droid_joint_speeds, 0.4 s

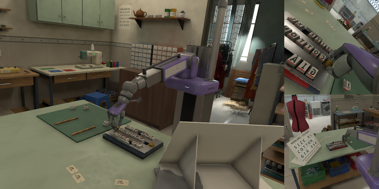R joints -4 77 124 6 -40 -9, 743 78 48, -1 0 -100, 99 17 -1, 18, tips 14 32 121, 24 65 122, 6 64 122, -9 30 75, -17 31 66. Torso joints 668. Base. Camera 1354 862 518, -68 -68 -27, -72 69 8

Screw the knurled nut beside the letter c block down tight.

[-0.28, 0.01, 0.034, -1.35, -0.50, 2.43, 0.99, 0.003, 0.021, -0.012, -0.001, -0.012, -0.004, -0.001, -0.009, -0.005, 0.000, -0.003, -0.012, 0.001, -0.001, -0.014, 0.000, 0.000, 0.000, 0.000]
